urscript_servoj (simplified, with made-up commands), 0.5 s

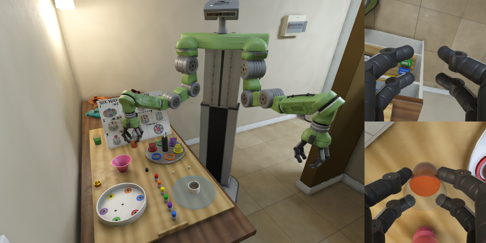R joints 27 -12 77 49 120 148 -11, 465 -391 90, 1 -1 -100, -24 97 -1, 26, tips 19 -21 146, 18 21 146, -18 20 146, -18 -21 146. L joints 34 15 84 15 61 -150 -96, 495 477 193, 0 0 -100, 55 84 0, 26, tips 19 21 146, 18 -21 146, -18 -21 146, -18 22 146. Torso joints 734. Base. Camera 1285 230 719, -83 -32 -46, -35 94 -1
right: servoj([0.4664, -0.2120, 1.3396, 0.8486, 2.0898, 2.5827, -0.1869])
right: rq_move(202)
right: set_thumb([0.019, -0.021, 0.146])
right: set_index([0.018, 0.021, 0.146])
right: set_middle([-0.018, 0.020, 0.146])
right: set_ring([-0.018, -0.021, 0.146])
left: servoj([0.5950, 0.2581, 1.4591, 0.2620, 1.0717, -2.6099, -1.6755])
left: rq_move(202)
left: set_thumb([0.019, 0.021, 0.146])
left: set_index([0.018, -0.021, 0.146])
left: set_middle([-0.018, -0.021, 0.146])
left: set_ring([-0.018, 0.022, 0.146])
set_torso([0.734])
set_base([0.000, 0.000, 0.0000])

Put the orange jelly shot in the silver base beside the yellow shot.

right: servoj([0.2518, -0.1471, 1.3629, 0.7996, 1.9985, 2.6968, -0.0681])
right: rq_move(232)
right: set_thumb([0.019, -0.015, 0.143])
right: set_index([0.018, 0.012, 0.143])
right: set_middle([-0.018, 0.010, 0.143])
right: set_ring([-0.018, -0.010, 0.143])
left: servoj([0.5955, 0.2567, 1.4608, 0.2621, 1.0725, -2.6104, -1.6754])
left: set_thumb([0.019, 0.022, 0.146])
set_base([0.000, 0.000, 0.0002])
